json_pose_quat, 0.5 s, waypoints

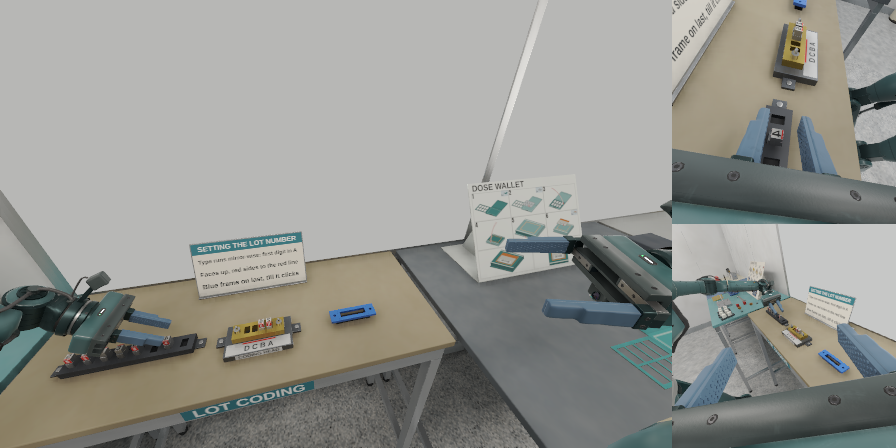R 301 -329 307, 43 89 -15, 90 -43 3, 110. L 526 273 67, 0 -83 -56, -100 0 0, 32. Base. Camera 118 -20 520, 85 -19 -49, -22 -98 0
{"right": {"position": [0.301, -0.329, 0.307], "rotation": [0.338, -0.634, -0.414, -0.560], "gripper": 0.110}, "left": {"position": [0.526, 0.273, 0.067], "rotation": [0.334, 0.624, -0.624, 0.331], "gripper": 0.032}, "base": [0.000, 0.000, 0.000]}

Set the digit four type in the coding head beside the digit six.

{"left": {"position": [0.527, 0.272, 0.064], "rotation": [0.333, 0.624, -0.624, 0.331]}}
